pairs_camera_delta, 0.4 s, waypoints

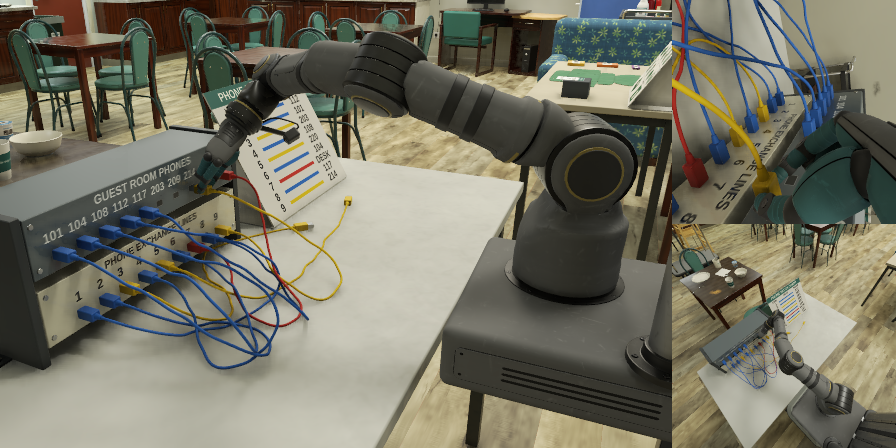R -219 -64 1005, -50 72 48, -32 36 -88, 5, tips 14 26 104, 14 51 105, 5 38 52. Base. Camera 1312, 0 -92 -39

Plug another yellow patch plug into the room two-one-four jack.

position x=-3 y=-1 z=+2 rotation rx=+0.1 ry=+0.0 rz=+0.2 grip=-5 thumb thumb_x=+2 thumb_y=+11 thumb_z=-3 index index_x=+1 index_y=-11 index_z=-4 middle middle_x=+0 middle_y=+0 middle_z=+1 | base forward=+0 left=+0 turn_left=+0.0
